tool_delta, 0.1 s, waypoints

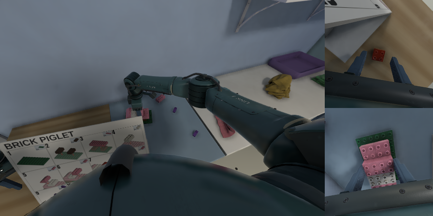R -126 540 431, 0 100 1, 12 1 -99, 64. L -519 544 96, 19 97 -17, -70 1 -71, 55. Base. Head -15 50. Camera 1364, 0 77 64, 100 0 0

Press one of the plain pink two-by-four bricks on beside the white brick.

R500500497500499502507 L496502514500500500500 B500500500 E501499
